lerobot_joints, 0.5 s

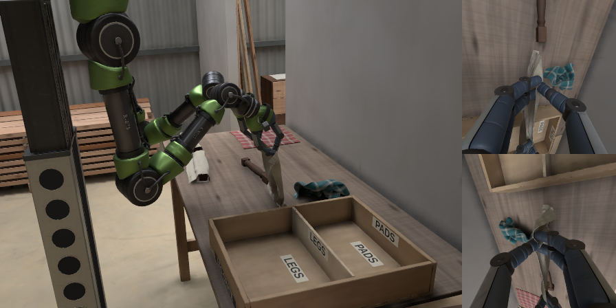R joints -19 -1 131 -18 -73 -164, 523 -121 230, 34 -1 -94, -94 2 -34, 0, tips 0 -4 144, 12 2 144, -12 2 145. L joints -32 4 125 -30 -76 -153, 525 40 230, 34 1 -94, 94 4 34, 0, tips 0 5 146, 12 -4 147, -12 -4 147. Torso joints 709. Base. Camera 96 -1283 685, 23 91 -35, 96 -26 -4
{"right_j1.pos": -18.9, "right_j2.pos": -1.3, "right_j3.pos": 131.4, "right_j4.pos": -18.1, "right_j5.pos": -72.7, "right_j6.pos": -164.0, "right_grip.pos": 0, "right_thumb_x.pos": 0.0, "right_thumb_y.pos": -4.0, "right_thumb_z.pos": 143.7, "right_index_x.pos": 11.5, "right_index_y.pos": 2.3, "right_index_z.pos": 144.4, "right_middle_x.pos": -11.5, "right_middle_y.pos": 2.0, "right_middle_z.pos": 145.3, "left_j1.pos": -31.8, "left_j2.pos": 3.9, "left_j3.pos": 125.2, "left_j4.pos": -29.9, "left_j5.pos": -75.8, "left_j6.pos": -153.4, "left_grip.pos": 0, "left_thumb_x.pos": 0.0, "left_thumb_y.pos": 5.1, "left_thumb_z.pos": 146.0, "left_index_x.pos": 11.5, "left_index_y.pos": -4.1, "left_index_z.pos": 147.4, "left_middle_x.pos": -11.5, "left_middle_y.pos": -4.2, "left_middle_z.pos": 147.2, "t1.pos": 709.2, "forward.pos": 0.0, "left.pos": 0.0, "turn_left.pos": 0.0}

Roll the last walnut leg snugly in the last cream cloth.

{"right_j1.pos": -20.0, "right_j2.pos": -5.0, "right_j3.pos": 132.7, "right_j4.pos": -19.4, "right_j5.pos": -70.3, "right_j6.pos": -162.2, "right_grip.pos": 0, "right_thumb_x.pos": 0.0, "right_thumb_y.pos": 19.6, "right_thumb_z.pos": 127.2, "right_index_x.pos": 11.5, "right_index_y.pos": -14.8, "right_index_z.pos": 135.3, "right_middle_x.pos": -11.5, "right_middle_y.pos": -17.6, "right_middle_z.pos": 134.1, "left_j1.pos": -33.1, "left_j2.pos": 0.7, "left_j3.pos": 126.6, "left_j4.pos": -31.2, "left_j5.pos": -74.7, "left_j6.pos": -151.6, "left_grip.pos": 0, "left_thumb_x.pos": 0.0, "left_thumb_y.pos": -5.1, "left_thumb_z.pos": 141.6, "left_index_x.pos": 11.5, "left_index_y.pos": 4.6, "left_index_z.pos": 143.8, "left_middle_x.pos": -11.5, "left_middle_y.pos": 5.1, "left_middle_z.pos": 143.5, "t1.pos": 709.2, "forward.pos": 0.0, "left.pos": 0.0, "turn_left.pos": 0.0}
